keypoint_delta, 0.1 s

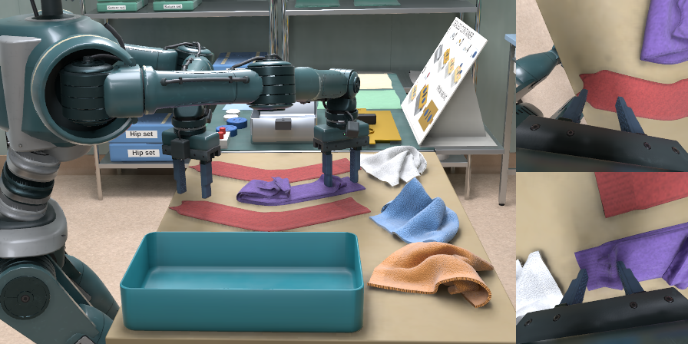R 166 556 1611, 0 100 0, -92 0 -39, 52. L -143 532 1498, 1 100 1, 85 -1 -52, 51. Base. Camera 576, -1 32 95, 100 3 0

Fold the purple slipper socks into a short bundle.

R500504500500499500500499500 L500500500
